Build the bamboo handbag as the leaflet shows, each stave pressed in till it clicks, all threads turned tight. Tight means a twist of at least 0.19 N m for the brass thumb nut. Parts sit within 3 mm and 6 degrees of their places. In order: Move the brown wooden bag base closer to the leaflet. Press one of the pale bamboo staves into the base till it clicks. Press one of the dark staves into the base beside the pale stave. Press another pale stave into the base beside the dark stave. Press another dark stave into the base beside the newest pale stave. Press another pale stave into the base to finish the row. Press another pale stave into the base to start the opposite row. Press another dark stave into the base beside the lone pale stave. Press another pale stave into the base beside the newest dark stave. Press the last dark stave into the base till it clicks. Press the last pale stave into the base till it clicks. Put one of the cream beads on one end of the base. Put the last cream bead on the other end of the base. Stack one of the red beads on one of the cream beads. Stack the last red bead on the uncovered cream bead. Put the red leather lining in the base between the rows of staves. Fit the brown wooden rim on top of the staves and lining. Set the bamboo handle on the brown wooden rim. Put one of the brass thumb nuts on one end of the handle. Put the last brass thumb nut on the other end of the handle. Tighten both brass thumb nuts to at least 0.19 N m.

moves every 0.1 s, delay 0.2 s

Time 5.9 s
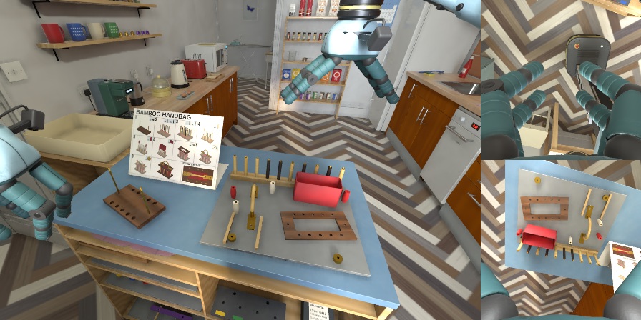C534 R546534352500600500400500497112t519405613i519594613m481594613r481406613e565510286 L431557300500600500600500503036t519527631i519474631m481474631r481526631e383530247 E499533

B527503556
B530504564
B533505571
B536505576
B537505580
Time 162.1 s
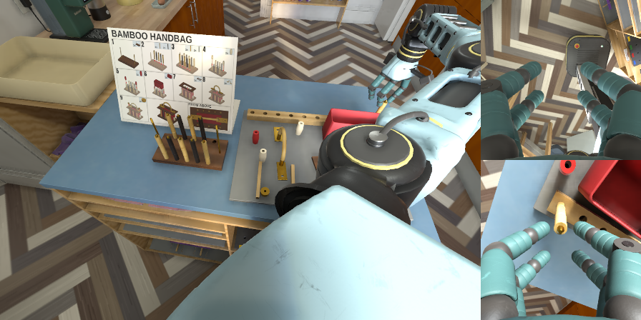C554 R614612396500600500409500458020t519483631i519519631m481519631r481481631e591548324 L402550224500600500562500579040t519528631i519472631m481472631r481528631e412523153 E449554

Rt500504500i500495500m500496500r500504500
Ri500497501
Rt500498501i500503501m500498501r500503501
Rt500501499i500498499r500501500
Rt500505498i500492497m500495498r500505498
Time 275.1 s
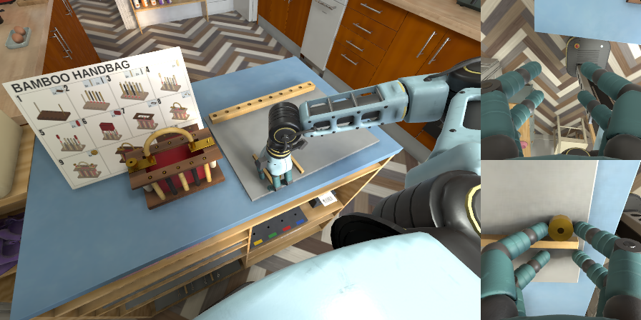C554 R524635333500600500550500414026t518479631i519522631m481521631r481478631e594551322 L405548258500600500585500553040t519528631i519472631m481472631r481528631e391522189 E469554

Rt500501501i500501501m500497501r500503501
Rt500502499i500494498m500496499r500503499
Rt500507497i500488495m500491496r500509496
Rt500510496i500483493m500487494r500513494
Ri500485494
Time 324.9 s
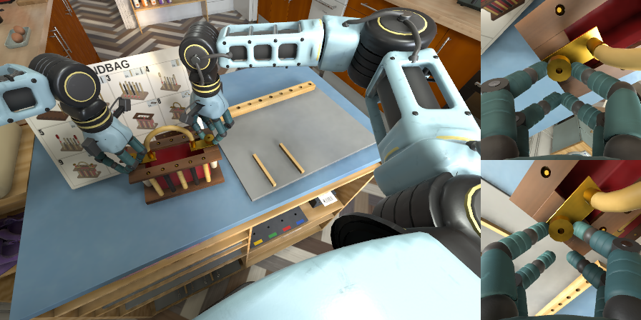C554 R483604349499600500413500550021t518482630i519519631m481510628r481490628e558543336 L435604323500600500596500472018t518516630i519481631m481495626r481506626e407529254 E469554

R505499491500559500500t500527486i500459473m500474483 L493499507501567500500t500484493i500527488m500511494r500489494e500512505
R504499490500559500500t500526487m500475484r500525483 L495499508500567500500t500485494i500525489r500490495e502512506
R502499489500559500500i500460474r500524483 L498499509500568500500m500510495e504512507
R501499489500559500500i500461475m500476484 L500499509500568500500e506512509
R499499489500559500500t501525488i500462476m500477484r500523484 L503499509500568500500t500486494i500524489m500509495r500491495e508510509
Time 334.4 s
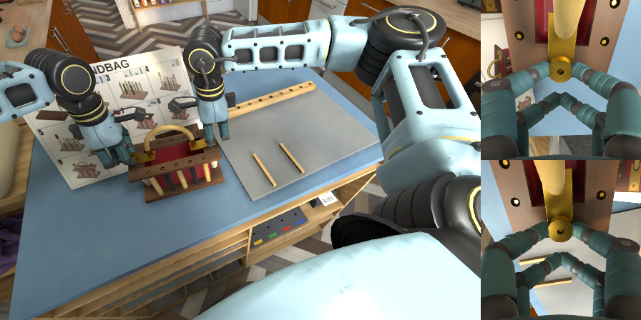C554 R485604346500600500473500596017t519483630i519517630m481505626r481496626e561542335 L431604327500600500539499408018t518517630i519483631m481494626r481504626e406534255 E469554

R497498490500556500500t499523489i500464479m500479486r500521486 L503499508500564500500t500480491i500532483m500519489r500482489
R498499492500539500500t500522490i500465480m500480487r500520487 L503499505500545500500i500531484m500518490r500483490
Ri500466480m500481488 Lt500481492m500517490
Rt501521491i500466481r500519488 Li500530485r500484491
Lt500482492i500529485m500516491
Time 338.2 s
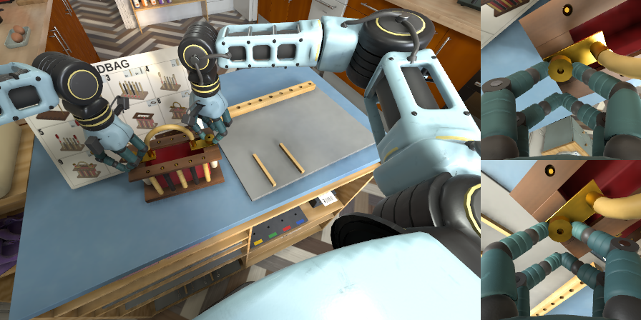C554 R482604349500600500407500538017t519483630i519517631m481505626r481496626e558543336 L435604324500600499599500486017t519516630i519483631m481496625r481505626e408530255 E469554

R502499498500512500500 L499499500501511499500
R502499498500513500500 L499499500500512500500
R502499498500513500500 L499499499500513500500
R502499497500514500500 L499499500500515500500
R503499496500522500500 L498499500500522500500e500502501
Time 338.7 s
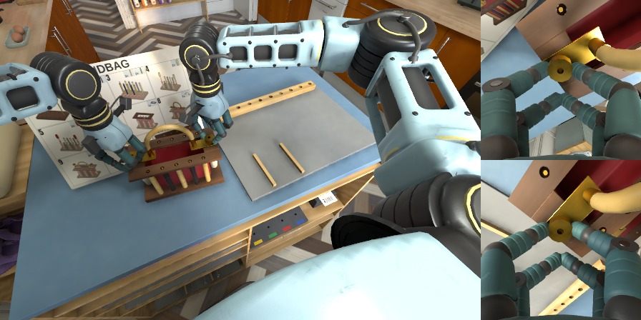C554 R483604349500600500413500549017t519483630i519516631m481505626r481496626e559543336 L434604324500600500597500475017t519516630i519483631m481495626r481505626e407531255 E469554

R503499495500529500500 L497499501500529500500
R503499495500528500500 L497499501500529500500
R502499496500522500500 L498499501500523499500
R501499497500516500500 L499499501500517499500
R501499497500514500500 L499499500500514499500
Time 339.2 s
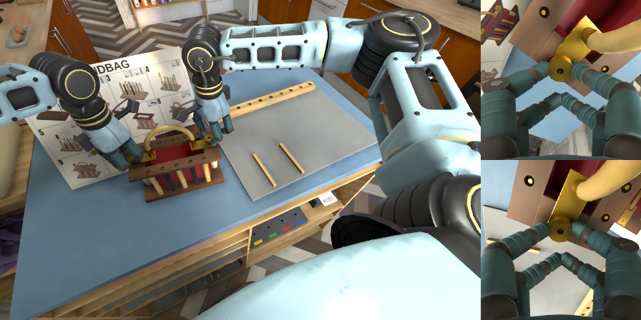C554 R484604348499600500434499575017t518483630i519517631m481505626r481496626e560543335 L433605325499600499583500444017t519516630i519483631m481495626r481505626e407532255 E469554

R501499497500513500500 L500499500500514500500
R501499496500515500500 L500499501500515500500
R501499495500522500500e499496500 L499499502500523500500e502503502
R502499494500531500500 L498499503500531499500
R501499493500537500500 L498499504500538499500
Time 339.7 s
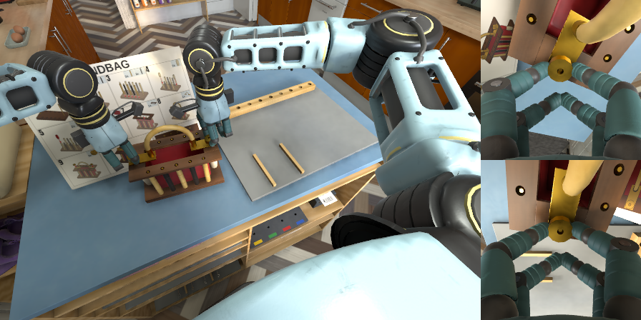C554 R485604347500600501450499587017t518483630i519516631m481505626r481496626e561543335 L432605326500600499569500428017t518516630i519483631m481495626r481505626e406534255 E469554

R501499492499539500500 L499499505500540500500
R500499492499540500500 L500499505501541500500e504505505
R499499492500538500500 L501499505501541500500
R499499494500526500500 L501499505500541500500
R500499496500513500500 L502499505500538500500
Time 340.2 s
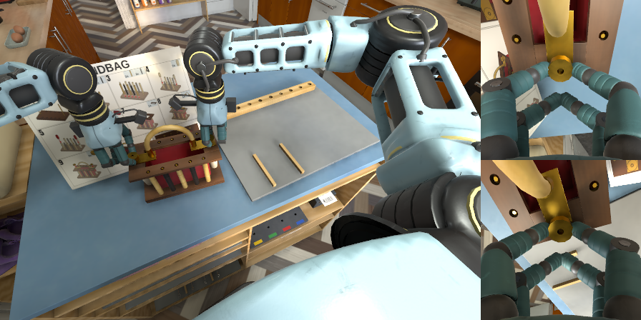C554 R485604345500600500497500600017t518483630i519517631m481505626r481496626e561542335 L431605328499600500527500404017t518516630i519483631m481495626r481505626e407536256 E469554

L502499503500527500500t500472486i500542470
R500499498
hold
hold
hold
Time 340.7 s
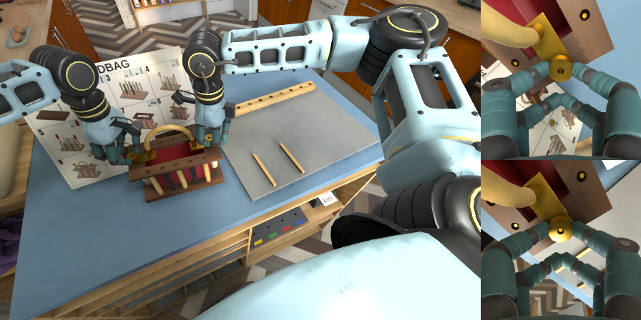C554 R485604343500600500527499596018t518483630i519517631m481505626r481496626e561542335 L431604330500600500474500403017t518516630i519483631m481495626r481505626e408538257 E469554

R500499499500496500500t500514494i500477489m500486492r500514492 L501499498500496499500t500485494i500524488m500515491r500485491
R500499499500494501500t500499500i500499500m500501500r500501500 L501499497499493499500t501500500i500500501m500499500r500499500
R500499499499494501500t500498500i500502500m500502500r500498500 L501499497499493499500t500502500i500498500m500498500r500502500
R500499500499493501500t500496500i500504500m500503500r500496500 L501499497500492500500t500504500i500496500m500497500r500504500
R501499502500478500500m500503500e498499500 L501499495500479500500t500504500i500496499m500497500r500504500e500496499
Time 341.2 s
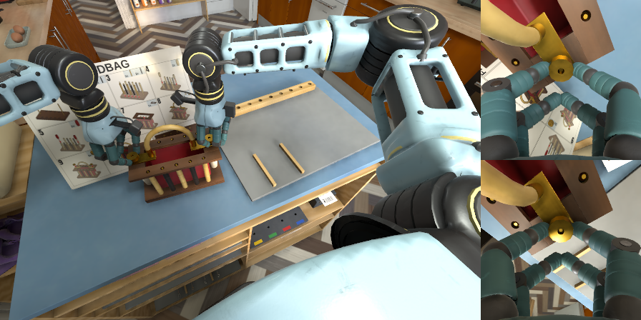C554 R485604344500600500523500597021t519481630i519519631m481507627r481495626e561542335 L431604330500600500478500402020t519518630i519482631m481494626r481506627e407538257 E469554

R500499505500460500500m500502500 L500499493500463500500e499493497
R499499507500446500500i500502500m500508502r500491502 L500499490500450500500t500501500m500492502r500508502e498492496
R498500508500441500500t500499501m500510503r500489504 L501499490500445500500i500499500m500490503r500510503e498492496
R496499508501440500500m500510504r500489504 L503500490500444500500t500501501m500490504r500510504e499491496
R495499507501440500500t500499501m500508503r500492503 L505499491500444500500m500492503r500507503
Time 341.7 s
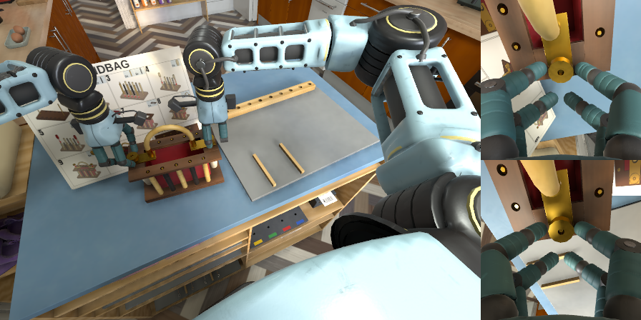C554 R485604346500600499474501597028t519478630i519522631m481513628r481488627e561542335 L431604328500600500524500403028t518522630i519478630m481488627r481513628e407536256 E469554

R493499505501440500500 L506499492500444500500i500499501r500505502
R493500504500443500500r500497501 L507498493500444500500m500496501
R495499502500460500500 L508499494500444500500r500502500e504492500
Rm500501500 L508499495500447500500e506491501
Rr500499500 L506499497500463500500
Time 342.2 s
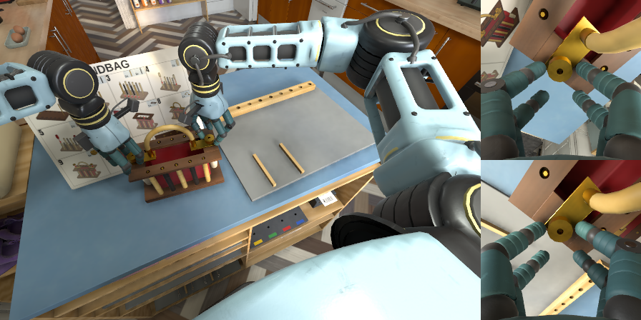C554 R482604349500600500409500540030t519477631i519523631m481522631r481478631e558543336 L434604325500600500589500454030t518523631i519476631m481478631r481522631e406532255 E469554

L504500498500481500500
hold
hold
hold
R500500499
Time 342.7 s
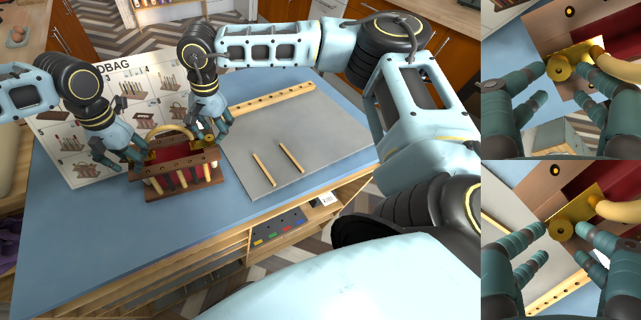C554 R482604349500600500405500531030t519477631i519523631m481523631r481477631e557544336 L436604324500600500600500494031t518523631i519476631m481477631r481523631e408529255 E469554

L500499498
R500500499500502500500t500512500i500488500m500488500r500512500 L499499498501502500500t500487500i500513500m500511500r500488500
R501500498501505500500 L498499498501506500500m500512500
R501500498501506500500t500504500i500496500m500496500r500504500 L498499499500507500500t500496499i500506499m500506500r500494500
Rt500511494i500483492m500487493r500513493 L498500499500506500500t500494495i500514493m500509495r500492495
R500501499500502500500t500521488i500466480m500473482r500527482 Lt500482489i500530483m500523486r500477486
Rt500525486i500462476m500470479r500530479 Lt500472484i500541472m500534475r500466475
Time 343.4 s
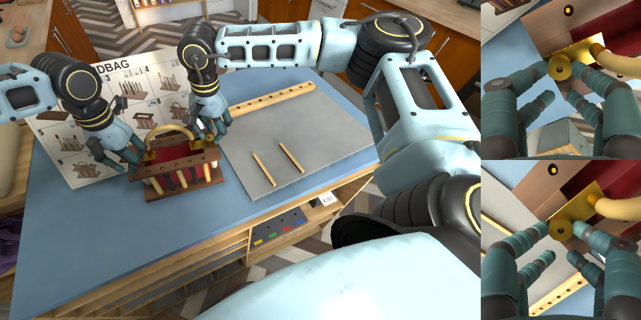C554 R482604349500600500406500535021t518482633i519519633m481514631r481486631e558544336 L435604324500600501599500489020t519517633i519480633m481486631r481514631e407530255 E469554

R500499498500501500500t500519491i500471484m500485491r500515491 Lm500527480r500473480
Rt500518492i500473485m500487492r500514492 L501498498500501500500t500470484i500541472m500527481r500473480
R501499498500508500500t500512495i500480491m500494497r500506497 L499498499500508500500
R503499497500520500500t500512496i500481492m500495498e502496499 L497498499500520499500t500471484i500542471
R504499496500531500500r500506497 L495498500500531499500
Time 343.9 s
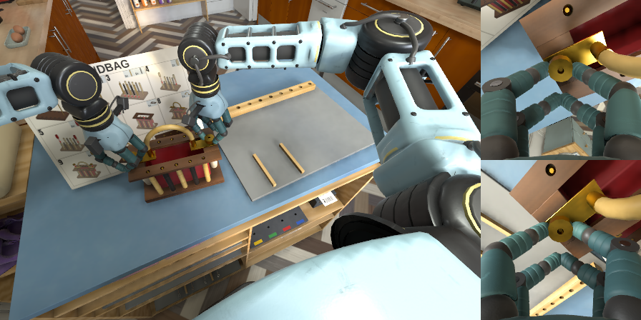C554 R482604349500600500407500537018t518483630i519517631m481505626r481495626e558544336 L435604324500600500599500486017t519516630i519483631m481495626r481505626e407530255 E469554

R505498495500537500500m500494497 L495498501501537500500e498506501
R505499494500539500500 L495498502501539500500e499505502
R504499493500540500500t500516494i500477489m500489495r500510495 L495498502501540500500e499505502
R504499493500540500500t500519492i500473486m500485492r500514492 L496498503500540500500e500508503
R503499492500540500500t500522490i500469482m500482489r500518489 L496498503500540500500e501508504
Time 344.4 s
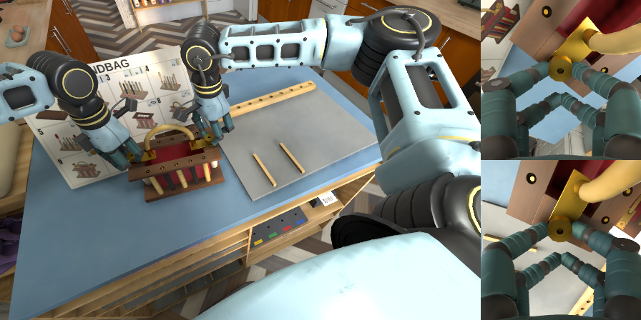C554 R484604348500600500427500568019t518482630i519517631m481506626r481494626e560542335 L433604325500600500587500451017t519516630i519483631m481495626r481505626e407532254 E469554

R502499492500540500500t500524488i500465479m500479486r500522486 L497498504500540500500e502508504
R501499492500540500500t501526486i500462474m500476482r500525482 L498498504500540499500e502507504
R500498492500540500500t501527486i500460473m500474481r500526481 L499498504500540499500
R500498492500540500500 L499498505500540500500
R499498493500533500500 L500498505501540500500
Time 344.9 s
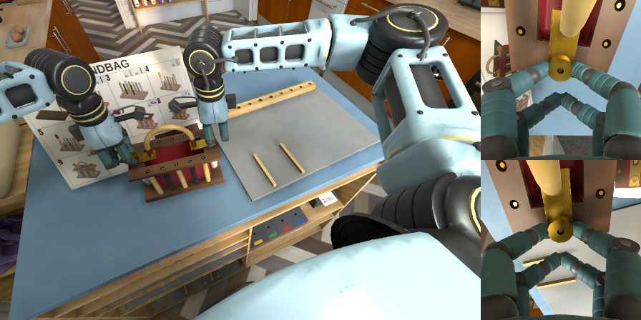C554 R485604345500600500485500599018t518483630i519517630m481505626r481495626e561541335 L431604327500600500538500408017t519516630i519483631m481495626r481505626e406535255 E469554

R499499495500520500500 L501499505501540500500
L502498503500533500500
L501498501500520500500
hold
hold
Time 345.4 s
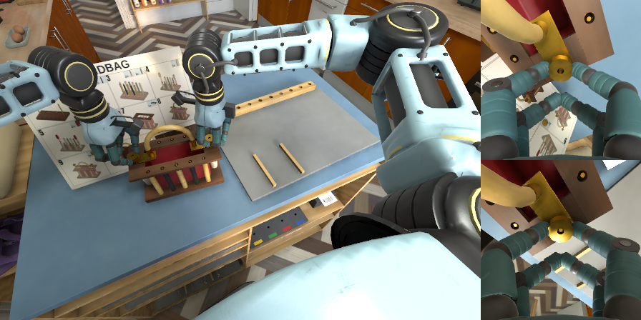C554 R485605343501600500527500596017t519483630i519517630m481505626r481495626e561541335 L431605330500600500480500402017t519516630i519483631m481495626r481505626e407538257 E469554

hold
R500498499500496501500t500521490i500468481m500480486r500520486 L501498498500496500500t500478489i500534480m500521486r500479486e503497501
R500498499500493501500t500507497i500488495m500493496r500507496 L500498497500492500500t500492497i500513495m500508496r500492496
Rt500499500i500501500m500501500r500499500 Lt500501500i500499500m500499500r500501500
R500498500500493501500t500497500i500503500m500503500r500497500 L500498497500492500500t500503500i500497500m500497500r500503500
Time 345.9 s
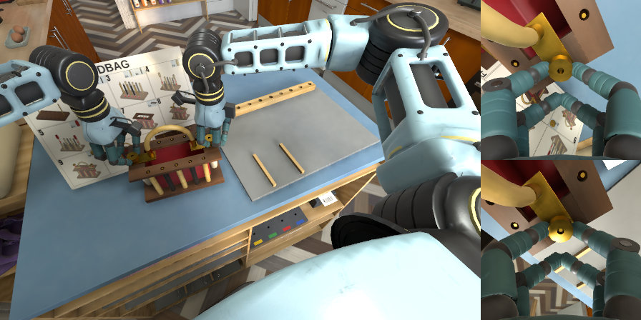C554 R485604343500600500525500597018t519483630i519517630m481505626r481495626e561541335 L431604330500600500475500403017t519517630i519483631m481495626r481505626e408538257 E469554

R500498502500478501500t500496500i500504500m500504500r500496500 L500499495500479500500t500504500i500495500m500496500r500504500
R500499505500460500500 L500499492500462500500
R500499507500446500500t500499500m500506501r500494501 L501499490500450499500i500498500m500496501r500504501e497493496
R498499508500441500500t500500501m500509503r500491503 L502499490500445499500i500499500m500491503r500508503e498491496
R496499508500440500500t499499501i500501500m500510504r500490504 L503499490500444500500t500501501m500489504r500510504e499491496
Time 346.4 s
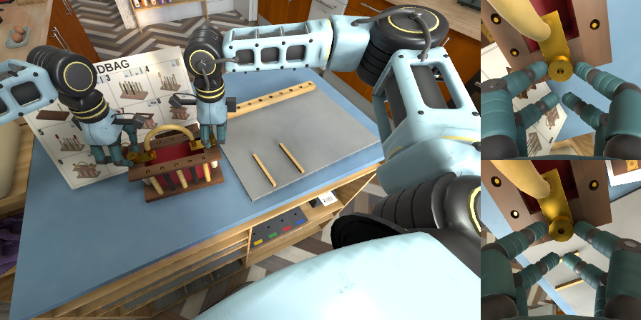C554 R485604345499600500500500600027t519478630i519521631m481509626r481491626e561542335 L431604329500600500500500400027t518521630i519478631m481491626r481509626e407537257 E469554

R495499507500440500500m500509503r500491503 L504499491500444500500m500490503r500510503e500492497
R493499506500440500500m500506502r500494502 L506500492500444500500m500493502r500507502e501492497
R493499504500443500500t500499500m500504501r500496501 L507499493500444500500t500501500e503492499
R494499502501460500500 L508500494500443500500r500503501e505492501
L508499495500447500500e506492502
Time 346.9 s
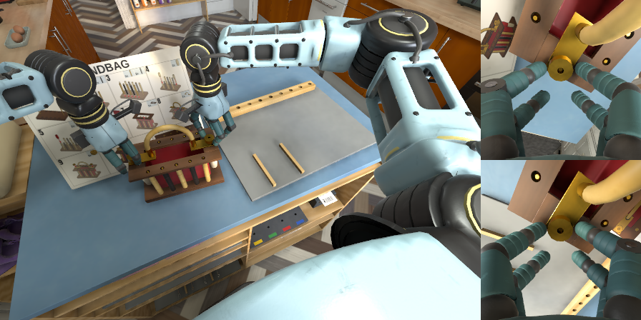C554 R483604349500600499416501554029t518477631i519523631m481521630r481479630e559543336 L433604325500600500580500440029t518523631i519477631m481479630r481521630e406533255 E469554

L506499497500463500500
R501500498500499500500 L504499498500481500500m500499500
L501499498
R500499499
hold
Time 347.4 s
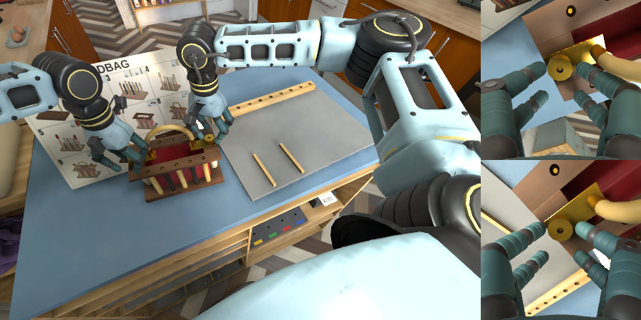C554 R482604349500600499405500531030t518477631i519523631m481523631r481477631e557543336 L435604324500600500600500495030t518523631i519477631m481477631r481523631e408529255 E469554

hold
hold
hold
R501501498501504500500t500511500i500489500m500489500r500511500 L500500499500504500500t500488500i500512500m500511500r500488500
R502501498501507500500 L499501499500507500500
Rt500511500i500489500m500490500r500510500 L499501499500507500500t500490500i500507500m500511500
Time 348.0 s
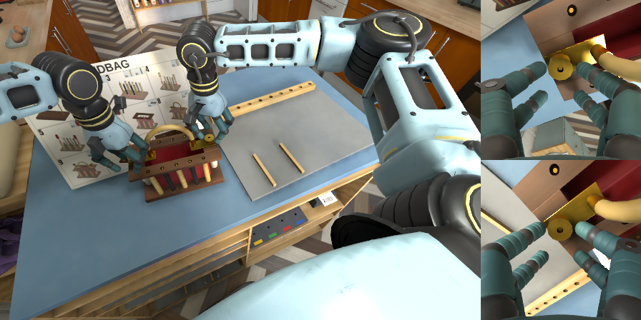C554 R482604349500600499405500531029t518477631i519523631m481522631r481478631e557543336 L435604324500600500600500495029t518523631i519478631m481477631r481523631e408529255 E469554

Rt500509495i500485493m500488494r500512494 L499501499500505500500t500491495i500517492m500512494r500487493
R500501499500502500500t500519489i500467481m500475484r500525484 Lt500481489i500534480m500525484r500474483
Rt500527483i500457469m500467474r500533474 Lt500474483i500543469m500532475r500468474
Ri500459471m500473479r500527479 L500500499500501499500t500473484i500542471m500527479r500473479
R501499498500503500500t500529484i500458471m500472479r500528479 L501499499500503499500t500470484i500543471m500528479r500472479
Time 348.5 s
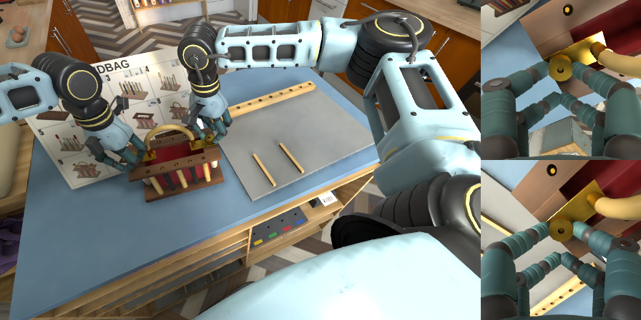C554 R482604349500600500407500537018t518483630i519517631m481505626r481495626e558543336 L435604324500600500599500487018t518517630i519483631m481494626r481505626e408530255 E469554

R502499498500513500500 L499499500500513500500
R504499497500525500500 L497499500500525500500
R505499496500535500500 L495499501500535500500
R505499495500539500500e503496499 L495499502500539500500e498507501
R505499494500540500500 L495499503500540500500e500506502
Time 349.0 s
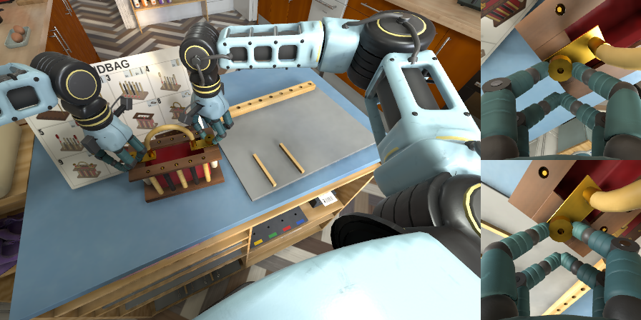C554 R483604349500600500416500554017t518483630i519517631m481505626r481495626e559544336 L434604325500600500595500469017t518516630i519483631m481495626r481504626e407531255 E469554

R504499493500540500500 L496499503500540499500e500506502
R503499493500540500500 L496499504500541499500e501507503
R503499493500540500500 L497499504500541500500
R502499492500540500500 L498499504501541500500
R501499492500540500500 L498499505501540500500
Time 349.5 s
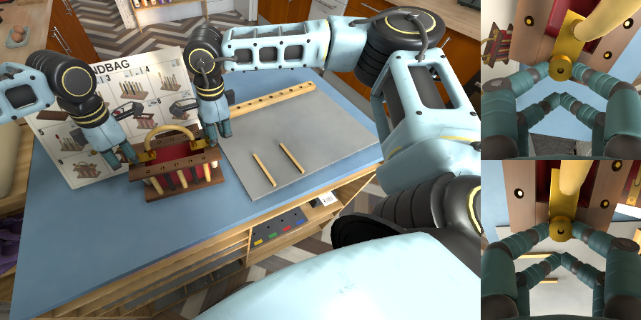C554 R485604347500600500462500592017t518483630i519517631m481505626r481495626e561542335 L432604326500600499560499420017t518516630i519483631m481495626r481504626e407534255 E469554

R500499492500540500500 L499499505500540500500i500543469
R500499492500538500500 L500499505500540500500e504507505
R500499494500527500500 L501499505500541500500e506505507
L502499505500539500500
L502499503500527500500
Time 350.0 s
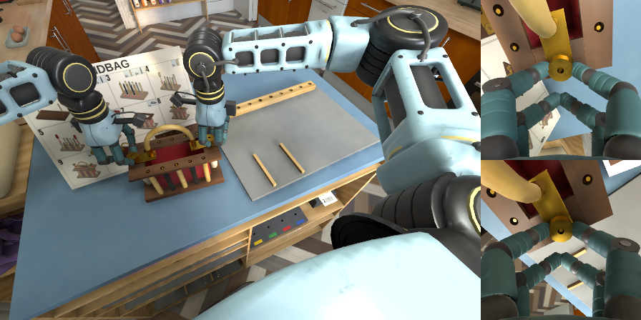C554 R485604344500600501520499598017t518483630i519517631m481505626r481495626e561542335 L431604329500600500503500400017t519516630i519483631m481495626r481504626e407537256 E469554

L502499501500514500500
hold
hold
hold
R501499499499497500500t500522490i500466480m500478486r500522486 L501499498500497500500t500478489i500535479m500522485r500478485
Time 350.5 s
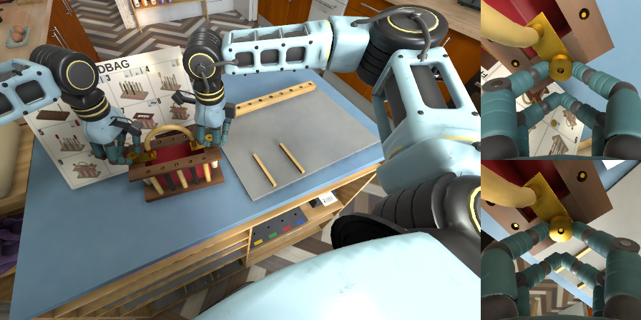C554 R485604343500600501527499596017t518484630i519517631m481505626r481495626e561542335 L431604330500600500473500404017t519516630i519483631m481495626r481504626e408538258 E469554

R501499500499494501500t500508497i500487495m500492496r500508496 L501499497500494500500t500492497i500513495m500508496r500492496
Rt500499500i500501500m500501500r500499500 L501499497500494500500t500501500i500499500m500499500r500501500
R500499500500494500500t500497500i500503500m500503500r500497500 L501499497500493500500t500503500i500497500m500497500r500503500
R500499502500480500500t500496500i500504500m500504500r500496500 L501499495500480500500t500504500i500496500m500496500r500504500
R500499504500463500500e497500500 L500499492500463500500t500503500e498495497
R500500506500450500500m500505501r500495501e497500501 L500499490500451500500e498493496
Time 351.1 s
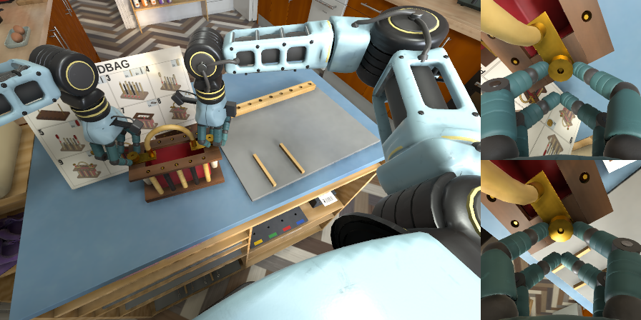C554 R486604344500600500522500598021t518481630i519519631m481507627r481493627e562542335 L431604330500600500478500402021t519518630i519481631m481493627r481506627e408538257 E469554

R499499507500446500500m500509503r500491503e495500501 L501499490500446500500m500493502r500508502e498492496
R497499507500445500500t500499500i500501500m500510503r500490503 L503499490500445499500i500499500m500491503r500510503e499493498
R496499507500445500500t500499501m500509503r500491503 L504499491500445499500t500501501m500490503r500511503e500491497
R494500506500445500500i500501500m500507502r500493502 L505499492500445500500m500493503r500508503
R494500504500448500500 L506499493500448500500t500501501m500495502r500505502
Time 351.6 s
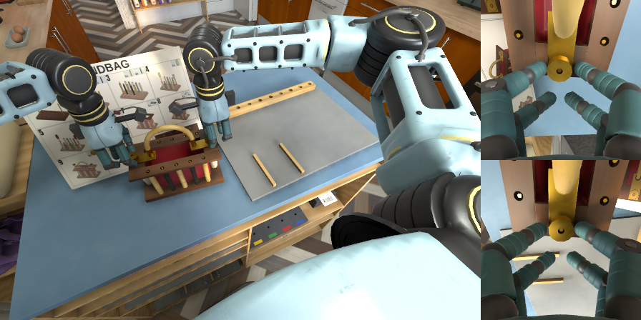C554 R485604347500600499455501589028t518478630i519522631m481516629r481484629e560542335 L432604327500600500545500411028t519522630i519478631m481485628r481514628e406535256 E469554

R495499502501463500500 L505500495500463500500r500503501
Lm500498500
hold
Lm500499500r500501500
R500500499500500500500
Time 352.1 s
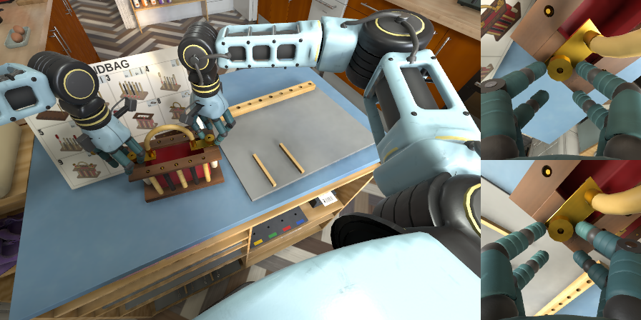C554 R483604349501600500410501544030t518477631i519523631m481522631r481478631e558543336 L434604325500600500590500456029t519523631i519477631m481478631r481522631e407532255 E469554

hold
hold
Rt500505500i500496500m500496500r500504500 L500499499500501500500t500493500i500506500m500505500r500495500
R500499499500500501500 L500499500500503500500t500488500i500512500m500512500r500489500
Rt500505500i500496500m500496500r500504500 Lr500489500
Rt500499500i500496500m500496500r500504500 Lt500498499i500502499m500501500r500498500
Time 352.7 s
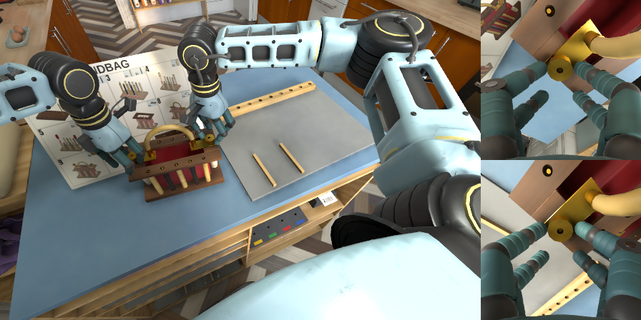C554 R483604349501600500409501542026t518479631i519521631m481521631r481479631e558543336 L434604325500600500590500457023t519519631i519480631m481479631r481521631e407532255 E469554

Ri500501500m500496500r500504500 Lt500488494i500519491m500513493r500487493
Rm500496500r500504500 L500500499t500477487i500535479m500527482r500473482
Rt500513496i500484494m500485494r500515494 Lt500470482i500544470m500536474r500465474
Rt500525489i500467483m500471483r500529483 L500499499501502500500i500542471m500527480r500473480
Rt500532483i500458472m500464473r500537473 L499499500501510500500t499470483i500544470m500528480r500473480
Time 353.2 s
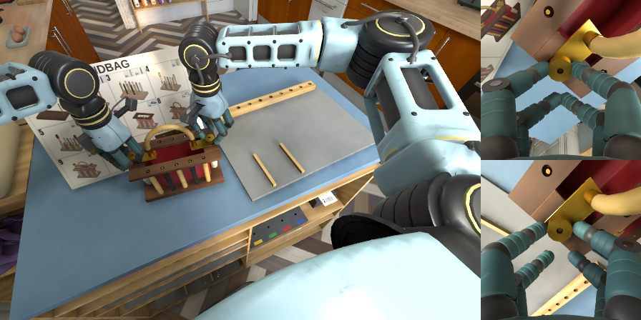C554 R483604349500600500409500542025t518479631i519520631m481516631r481484631e558544336 L434604325500600500589500455018t519516631i519482631m481495626r481506626e407532255 E469554

R500499498t500530484m500472479r500528479 L498498500500518500500
Ri500458471r500528479 L497498501500524500500
Rt501529484 L497499501500527500500
L497498501500528500500e501503502
L498498501500528500500
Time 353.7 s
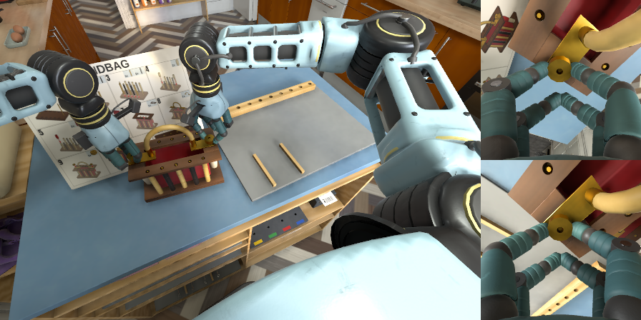C554 R483604349500600500409500542018t518483630i519517630m481505626r481495626e558543335 L433604326500600500578500438017t518515630i519482631m481495626r481505626e406533255 E469554

L498499502500528500500
Rt500529484i500463474 L500499502500527499500
L500499501500520499500
hold
L502498499
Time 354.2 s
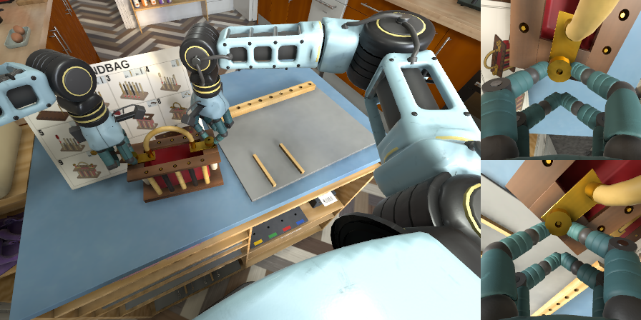C554 R483605349500600500409500542013t519483630i519513629m481505626r481495626e559544336 L431605327500600500547500412017t518515630i519482631m481495626r481505626e406535255 E469554

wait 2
L502499499501502500500t500484493i500526488m500515491r500485491
L502499499501504499500t500499500i500499500m500501500r500501500
Lt500502500i500498500m500498500r500502500
L502499500500505499500t500504500i500496500m500496500r500503500
L500499502500519500500t500506500i500496500m500490502r500507502
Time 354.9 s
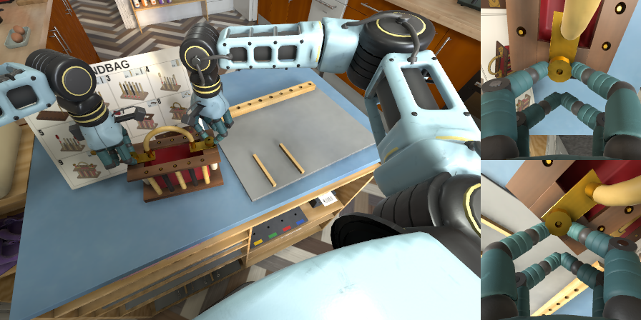C554 R483605349500600500409500542013t518483630i519513629m481505626r481495626e558544336 L431605327500600500542501409019t519516631i519481631m481495627r481506626e406536255 E469554

Rt500525487i500466475m500471479r500529479 L498499504500535500500i500498499m500488503r500511503e505504505
Rt500516492i500477484m500474483r500526482 L498499505500548500500m500488503r500511503e506505506
Rt500492505i500511506m500509505r500491505 L499499506500549500500m500491503r500509503
L501500504500533500500t500501500r500506502
Rt500493504 L500499501500516500500m500497501
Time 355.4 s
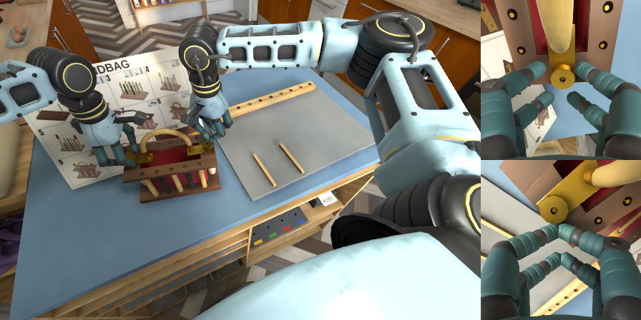C554 R483604349500600500409500542000t518494626i519503625m481505626r481495626e558544336 L431604329501600500507500400030t519522631i519476631m481483629r481517629e407537257 E469554

Rr500495502 L500499499m500498500
hold
Lm500499500r500501500
Rt500492500i500509500m500509500r500491500 L499500498500498500500t500502500i500498500m500498500r500503500
Rt500489500i500511500m500512500r500489500 L498500497500493500500
